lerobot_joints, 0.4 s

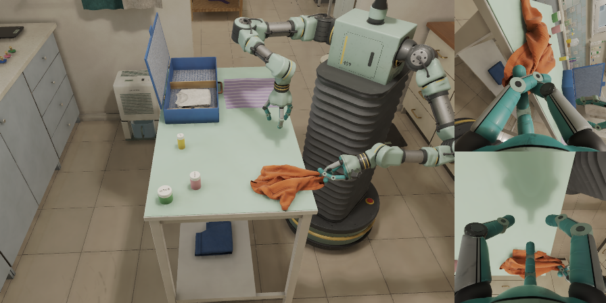R joints 98 37 -103 117 -117 96 126, 436 -149 947, 0 0 -100, -26 97 0, 59, tips 0 -38 147, 33 19 147, -33 19 147. L joints 25 48 -49 113 -149 28 13, 532 122 872, 66 -65 -37, 36 -16 92, 33, tips 0 -16 136, -6 25 132, 31 1 125. Torso joints 375. Base. Camera 1491 516 1855, -56 -50 -66, -67 75 -1
{"right_j1.pos": 97.5, "right_j2.pos": 36.8, "right_j3.pos": -102.6, "right_j4.pos": 116.9, "right_j5.pos": -117.5, "right_j6.pos": 95.6, "right_j7.pos": 125.6, "right_grip.pos": 42, "right_thumb_x.pos": 0.0, "right_thumb_y.pos": -37.8, "right_thumb_z.pos": 146.6, "right_index_x.pos": 32.6, "right_index_y.pos": 18.6, "right_index_z.pos": 147.0, "right_middle_x.pos": -32.8, "right_middle_y.pos": 19.0, "right_middle_z.pos": 146.5, "left_j1.pos": 25.5, "left_j2.pos": 47.8, "left_j3.pos": -48.9, "left_j4.pos": 113.2, "left_j5.pos": -148.8, "left_j6.pos": 27.8, "left_j7.pos": 13.2, "left_grip.pos": 23, "left_thumb_x.pos": 0.0, "left_thumb_y.pos": -16.2, "left_thumb_z.pos": 136.1, "left_index_x.pos": -6.3, "left_index_y.pos": 24.8, "left_index_z.pos": 132.4, "left_middle_x.pos": 31.5, "left_middle_y.pos": 1.3, "left_middle_z.pos": 125.4, "t1.pos": 375.0, "forward.pos": 0.0, "left.pos": 0.0, "turn_left.pos": 0.0}

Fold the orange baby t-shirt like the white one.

{"right_j1.pos": 97.6, "right_j2.pos": 36.8, "right_j3.pos": -102.6, "right_j4.pos": 117.0, "right_j5.pos": -117.5, "right_j6.pos": 95.7, "right_j7.pos": 125.7, "right_grip.pos": 42, "right_thumb_x.pos": 0.0, "right_thumb_y.pos": -37.7, "right_thumb_z.pos": 146.5, "right_index_x.pos": 32.8, "right_index_y.pos": 18.6, "right_index_z.pos": 146.9, "right_middle_x.pos": -33.0, "right_middle_y.pos": 19.4, "right_middle_z.pos": 147.1, "left_j1.pos": 24.0, "left_j2.pos": 49.1, "left_j3.pos": -48.0, "left_j4.pos": 114.3, "left_j5.pos": -149.0, "left_j6.pos": 27.4, "left_j7.pos": 13.6, "left_grip.pos": 33, "left_thumb_x.pos": 0.0, "left_thumb_y.pos": -25.0, "left_thumb_z.pos": 127.5, "left_index_x.pos": -31.1, "left_index_y.pos": 17.8, "left_index_z.pos": 116.4, "left_middle_x.pos": 28.3, "left_middle_y.pos": 16.9, "left_middle_z.pos": 120.9, "t1.pos": 375.0, "forward.pos": -0.1, "left.pos": 0.1, "turn_left.pos": 0.0}
